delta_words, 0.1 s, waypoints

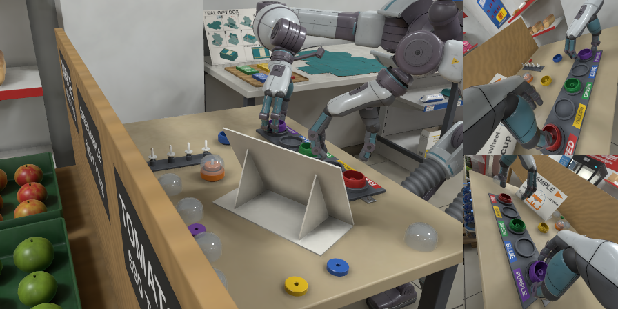R 134 439 1151, 0 100 0, -43 0 -90, 52, tips 21 21 153, 30 94 155, 6 93 154. L 249 392 859, 0 100 0, 98 0 -22, 68, tips 21 -14 153, 30 -101 155, 6 -102 155. Base. Camera 477, 1 43 90, 100 -1 0

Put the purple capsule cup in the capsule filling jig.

R up 4 tipaway 0 open 1t500499500i500502500m500502500 L left 31 away 17 cw 2 open 1t500500500i500500500m500499500 B500501500
